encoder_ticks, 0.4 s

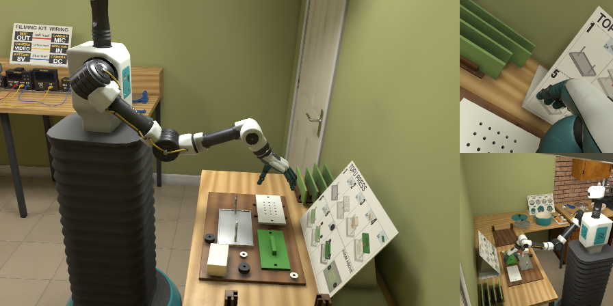R joints 40 -10 70 -8 -73 5, 649 -140 150, 1 6 -100, 100 0 1, 96, tips 15 -12 123, 21 106 124, 4 106 125, -13 107 122, -28 104 102. Torso joints 462. Base. Camera 497 -1363 816, -2 91 -42, 100 5 6
2507,1937,2846,1962,1217,2101,96,15,-12,123,21,106,124,4,106,125,-13,107,122,-28,104,102,462,0,0,2048

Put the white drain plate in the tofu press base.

2512,1906,2826,1919,1221,2074,96,15,-12,123,21,106,124,4,106,125,-13,107,122,-28,104,102,462,0,0,2048
